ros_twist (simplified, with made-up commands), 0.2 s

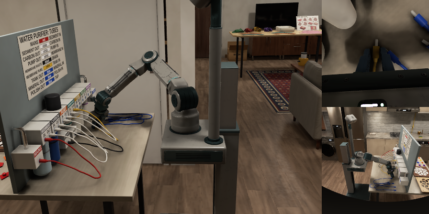R 607 -215 18, 39 -29 -87, -59 -81 0, 22. Base. Camera 23 1564 768, 10 -94 -33, -100 -9 -4

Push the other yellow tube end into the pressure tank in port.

twist: {linear: {x: 0.000, y: 0.000, z: 0.000}, angular: {x: 0.00, y: 0.00, z: 0.00}}
gripper: {position: 0.022}
cmd_vel: {linear: {x: 0.000, y: 0.000}, angular: {z: 0.00}}
